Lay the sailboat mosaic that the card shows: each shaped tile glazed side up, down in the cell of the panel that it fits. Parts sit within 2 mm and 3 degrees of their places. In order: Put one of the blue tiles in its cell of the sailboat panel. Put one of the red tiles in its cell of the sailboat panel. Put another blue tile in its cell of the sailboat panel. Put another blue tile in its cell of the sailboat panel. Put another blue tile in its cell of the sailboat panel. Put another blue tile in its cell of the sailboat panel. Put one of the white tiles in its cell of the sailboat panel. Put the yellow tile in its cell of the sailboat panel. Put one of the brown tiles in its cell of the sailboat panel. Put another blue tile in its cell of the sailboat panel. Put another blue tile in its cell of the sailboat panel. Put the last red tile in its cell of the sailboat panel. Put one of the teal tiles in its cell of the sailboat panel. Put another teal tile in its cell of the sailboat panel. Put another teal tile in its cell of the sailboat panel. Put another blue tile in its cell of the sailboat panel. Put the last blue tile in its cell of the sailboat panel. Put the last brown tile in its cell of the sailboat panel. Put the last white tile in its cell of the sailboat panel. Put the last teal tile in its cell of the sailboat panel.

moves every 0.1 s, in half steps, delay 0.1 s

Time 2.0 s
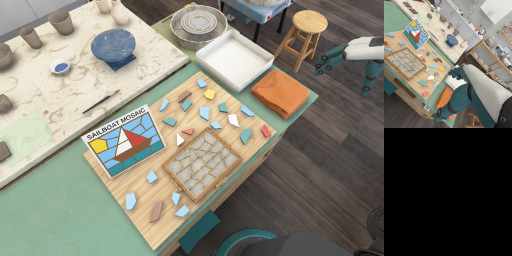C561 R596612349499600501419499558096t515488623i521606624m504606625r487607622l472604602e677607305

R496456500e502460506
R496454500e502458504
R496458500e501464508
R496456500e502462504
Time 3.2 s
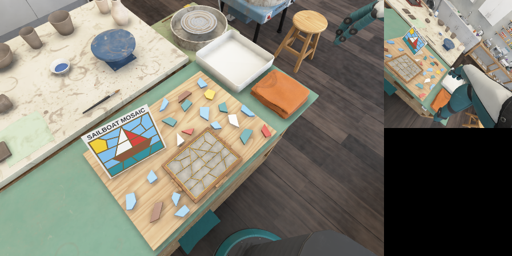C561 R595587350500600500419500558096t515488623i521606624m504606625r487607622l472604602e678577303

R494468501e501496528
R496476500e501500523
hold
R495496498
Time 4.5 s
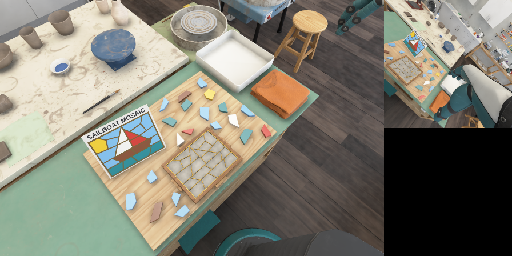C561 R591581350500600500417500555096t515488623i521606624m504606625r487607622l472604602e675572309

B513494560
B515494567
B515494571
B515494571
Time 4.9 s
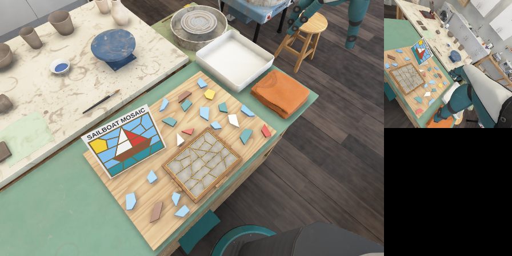C561 R565582353500600500408500540096t515488623i521606624m504606625r487607622l472604602e655572327

B514494566
B513495559
B511495549
B508496536
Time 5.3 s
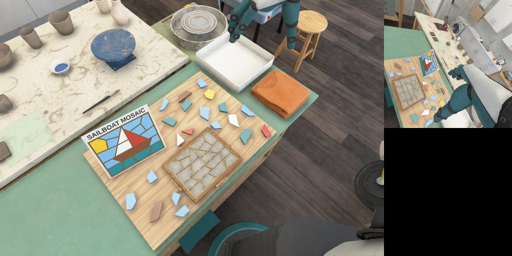C561 R535582350500600500402500521096t515488623i521606624m504606625r487607622l472604602e630572342

B504498521
hold
hold
hold
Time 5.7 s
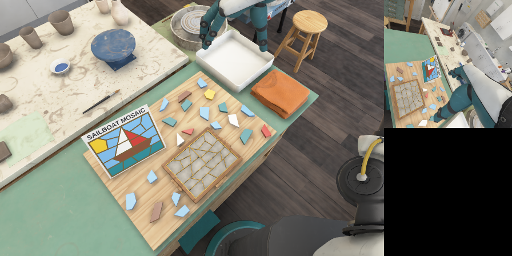C561 R524582347500600500401500513096t515488623i521606624m504606625r487607622l472604602e619571347

hold
hold
hold
hold
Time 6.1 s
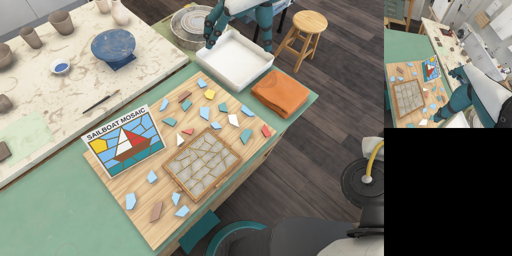C561 R526581347500600500401500514096t515488623i521606624m504606625r487607622l472604602e620572347

hold
hold
hold
R497496497i498500500m500487500r500495501
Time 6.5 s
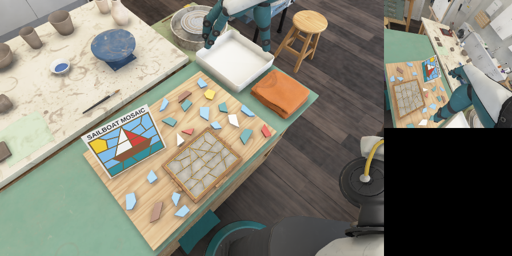C561 R525582347500600500401500514096t515488623i521606624m504606625r487607622l472604602e620572347

Ri496500500m500461491r500472499l501485506
Ri495500500m501443468r501440477l505454502
Rm502453454r502441452l507437478
Ri498500500m502477459r505465447l506452454
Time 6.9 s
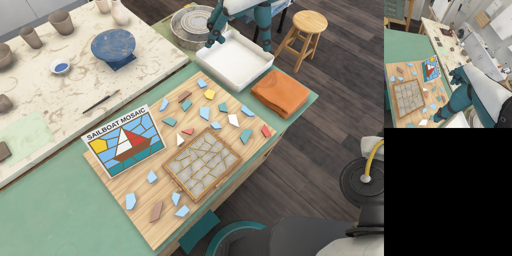C561 R525582347500600500401500514083t515488623i517606624m504567615r485575619l473586609e620572347

Rr503492467l504480457
Rr500499491
Rr500500498l501500496
Rr499500498l501501497
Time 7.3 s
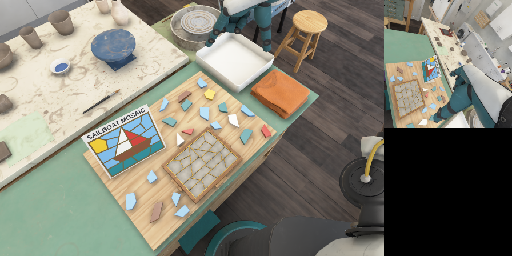C561 R525582347500600500401500514072t515488623i516605624m506544575r491540568l478538562e620572347

R493500499
R488508503501496497500l500500499
R481518510502492495500l500500499
R474528515504490494500
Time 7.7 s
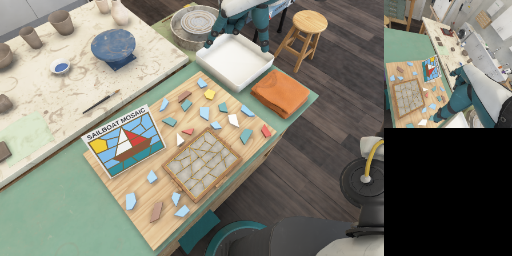C561 R525583348501600501401501512072t515488623i516605624m506544574r490540566l479539560e619573348

R467540520505488491500l500501500
R464550522505486491500
R460560524504486489500
R456572525504484489500
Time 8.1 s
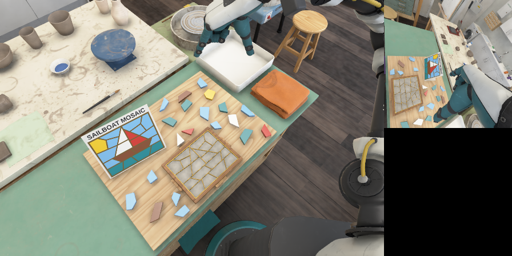C561 R519593353506600504400506503072t515488623i516605624m506544574r490540566l479539560e611579354

R456584525505482487500
R457592523505480487500
R459600520504480485500
R461606515503480486500e449580513
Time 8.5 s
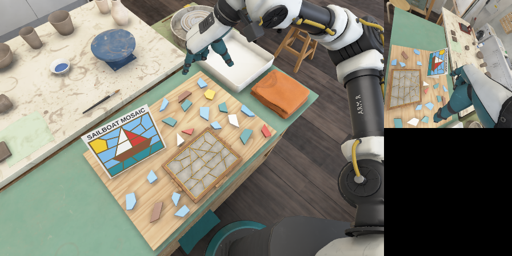C561 R510612359515599508402516489072t515488623i516605624m506544574r490540566l478539560e598596361

R467610510503482486500e453584507
R473612503503482486500e454594500
R480610498501482487500
R486606493501484487500
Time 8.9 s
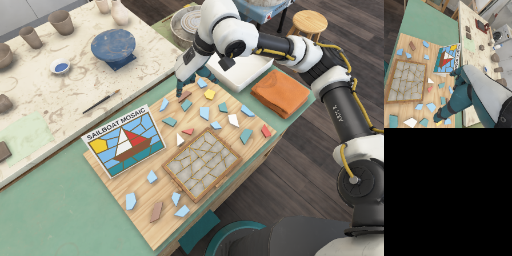C561 R505636362524596511406526477072t515488623i516605624m506544574r490540566l478539560e588614363

R492600491499486487500
R494588487499488487500
R498576486500490489500
R500562485499490492500
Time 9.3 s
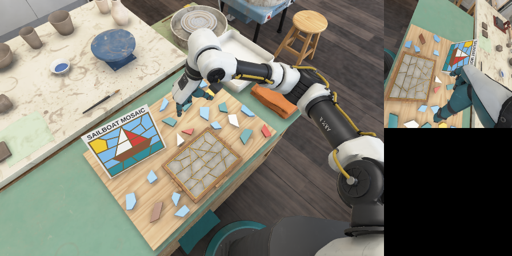C561 R503657360532594513412535467072t515488623i516605624m506544574r490540566l478539560e582631359

R503548488499492494500
R504532489500496496500
R503516492499498498500
hold
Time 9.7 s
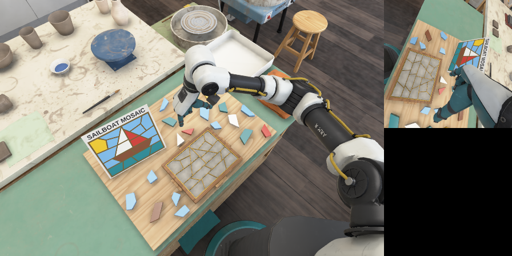C561 R504667358536592514415538463072t515488623i516605624m506544574r490540566l478539560e581640356

hold
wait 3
R498494496
hold
R500494496
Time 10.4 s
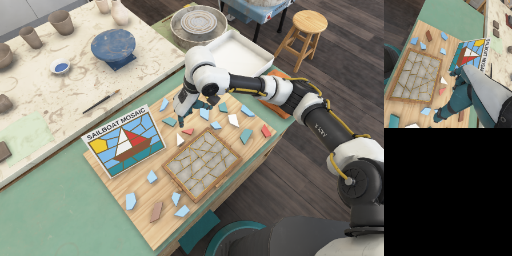C561 R504667358535593514415538463072t515488623i516605624m506544574r490540566l478539560e581640356

R500496496
hold
hold
R478512479496502502500t500511501i500489501
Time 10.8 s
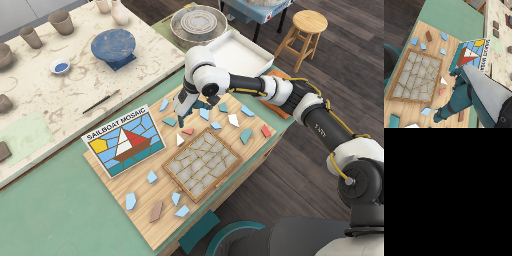C561 R504667358535593514415538463072t515488623i516605624m506544574r490540566l478539560e581640356

R456532458492504506500
R431550436488506507500t500513501i500486501
R418560426486508508500t500512500i500487500
R413564418485508511500t500512500i500493500
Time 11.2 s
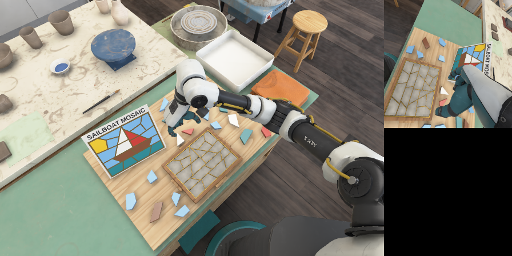C561 R493675348532595506413532463052t515500624i516592625m506544574r490540566l478539560e571654347

R413566418486508513500t500505500i500495500
R413566420484508513500t500505500i500497500
R415568419484508513500t500506500i500491500m500500499r500500499l500500499
R413568418484508513500t500503500i500498500m500499500r500501500
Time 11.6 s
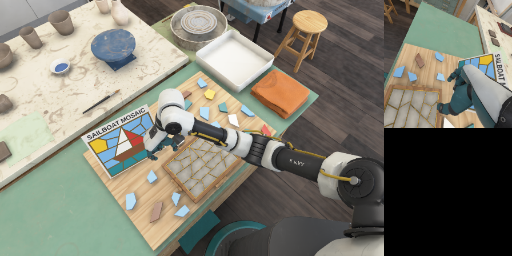C561 R474690331524597492408520465039t515510624i516583625m506544574r490540566l478539560e555669326

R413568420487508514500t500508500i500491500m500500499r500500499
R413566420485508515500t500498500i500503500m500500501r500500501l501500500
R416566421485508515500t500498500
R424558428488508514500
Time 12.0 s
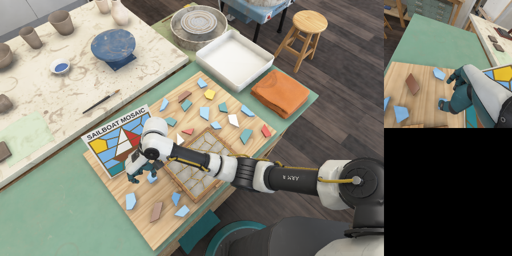C561 R456704313515597479405508469032t515514625i516579625m506544574r490540566l479539559e544674308

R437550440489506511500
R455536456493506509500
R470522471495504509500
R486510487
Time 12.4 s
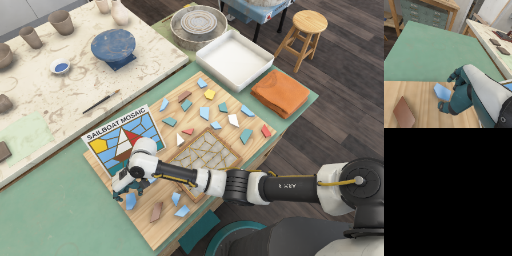C561 R443714301508596472404500472037t515512624i516582625m506544575r490540567l479539559e537672298

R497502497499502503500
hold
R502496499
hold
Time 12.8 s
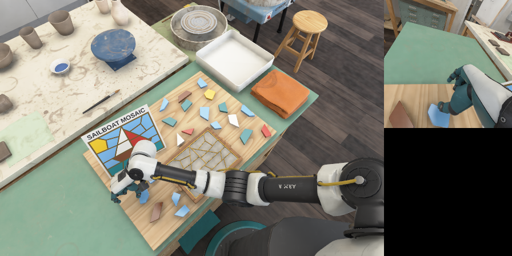C561 R442715301506596471404498473037t515512624i516582625m506544575r490540567l479539559e536672297

R512496502500496500500
R526496511500488500500
R540496518500482500500
R546496522501480502500
R541496519500480500500
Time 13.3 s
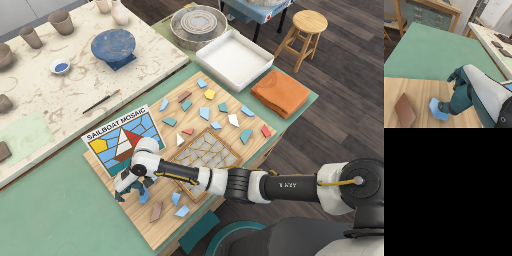C561 R446715303508596472406498466037t515512624i516582625m506544575r490540567l479539559e539673300

R532496514500484500500
R518496506500490500500
R509498501
hold
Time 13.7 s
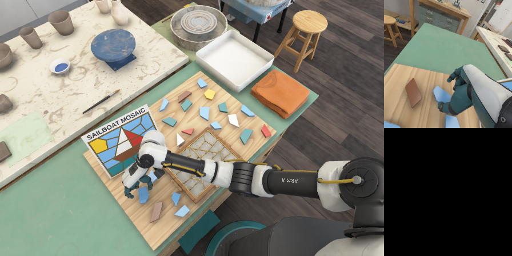C561 R453715307511596473410498456037t515512624i516582625m506544575r490540567l479539559e542674304

hold
hold
hold
R504496500
hold
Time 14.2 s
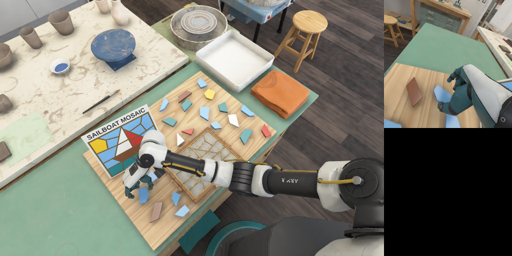C561 R453715307511596473411498455037t515512624i516582625m506544575r490540567l479539559e542674304

hold
hold
R501520497500502500500t500504500i500497500m500500499r500500499
R500540496t500512499i500488499m500500497r500501498l500500499
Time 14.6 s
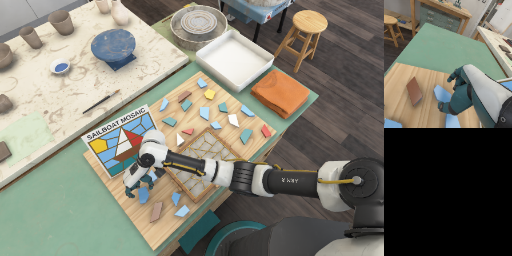C561 R453716307511596473411498455037t515512624i516582625m506544575r490540567l479539559e543674305

R502540495t500505500i500495500m500500499r500500499l500499500
R501526497t501514498i501487498m500500498r500500498l500500498
R502518499t500495500i500505500m500500502r500500501l500500501
R501510497
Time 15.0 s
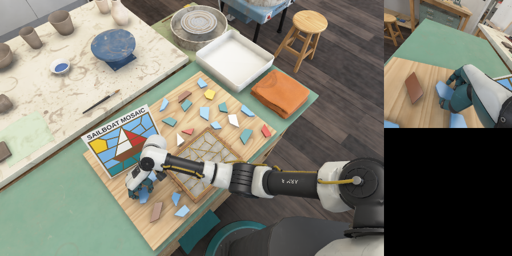C561 R453724307511596473410498456020t516522624i516571624m506544573r490540565l479539558e542674303

Rt499491501i499509501
Rt499496501i499503501
hold
Rt500496500i500499500
R504500500
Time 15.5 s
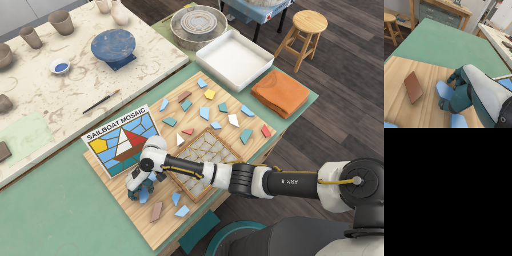C561 R453725306511596473410498456030t515516625i515579626m506544575r490540566l478539560e542674303

Rt500505500i500495500
R504496498t500504500i500495500
Rt499504500i500495500
Rt499504500i500494500
Rt500504500i500494500
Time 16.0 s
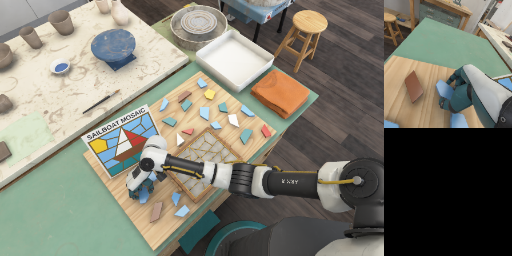C561 R453725307511596473410498456025t515519624i515575626m506544575r490540566l478539560e542674303

Ri500494500
R501496497t500501500i500498500
Rt500506499i501493499m500500499r500500499l500500499
Rt501512498i502488497m500500497r500500497l501500497
R501494497t501515497i502485496
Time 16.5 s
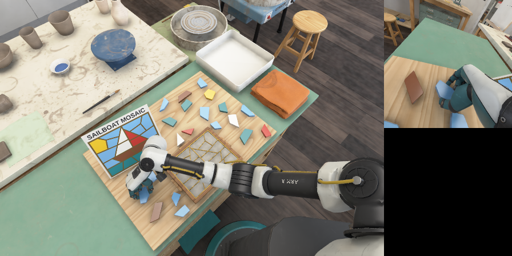C561 R453725307511596473410498456022t515520625i515571626m506544574r490540566l478539560e542674303

R501488497t501515497m500500497r500500497
R502480499t501517496i501486496m500500497r500500497l501500498
R502470499m500500497l501500498
R502460499m500500497r500500497l500500498
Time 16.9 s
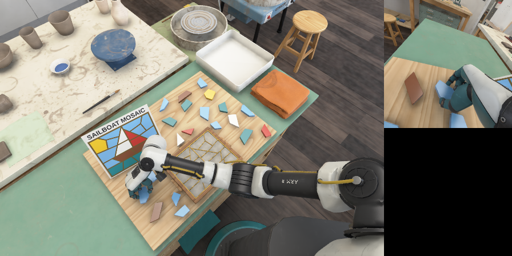C561 R453723307511596473410498456020t515521624i515569625m506544571r490540562l479539557e542674303

R511462506500512500500t501515497m500500497r500500497l500500498
R529470522500530500500
R551482539500550500500i502484496m500500497r500501497l500501498
R566490552500568500500
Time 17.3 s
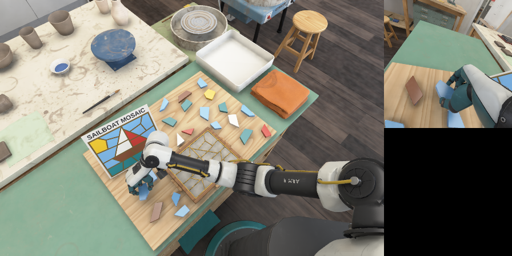C561 R455716309508596472406498465020t515522624i515570625m507544567r490540559l479539554e548677305

R575496557500578500500m500500497l500501498
R576496556500582500500
R576496556500582500500m500501498r500501499l500501499
R575496557500582500500
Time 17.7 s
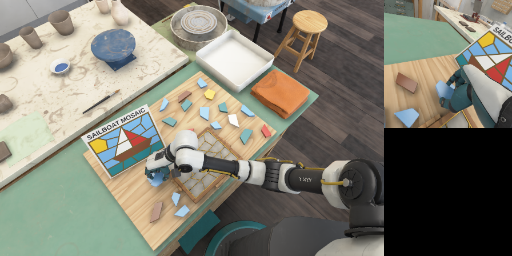C561 R470715321493596472402498518020t515522624i514570625m507544564r490541557l478541552e573685309

R573498558500582500500
R574498560502584499500r499501499
R576498561501586497500
R576498561501586497500
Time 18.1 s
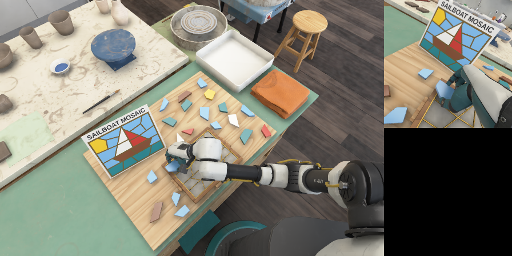C561 R485715334478595480429498571021t515522624i514570625m507545563r490542556l478541551e590686309

R576500561502586499500
R576500561502588499500
R577500563501590497500
R575498564501590497500
